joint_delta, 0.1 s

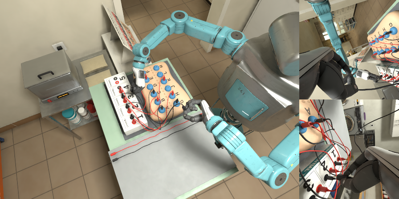R joints 97 71 -88 87 117 -45 -86, 593 -375 1046, 60 -9 -80, 19 98 4, 1, tips 15 34 124, 16 54 125, 6 45 63. L joints 79 11 -43 92 95 -68 -96, 494 -98 1206, 55 -71 -44, 79 61 1, 2, tips 18 -34 107, 19 -56 108, 6 -46 62. Torso joints 303. Base. Camera 757 87 1896, -22 -39 -89, -83 56 -3

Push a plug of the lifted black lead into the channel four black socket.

R485488535386550439412499t503520493i504480491m500500500 L465485494475513499423498t501488494i503512492m500500500 B500500500
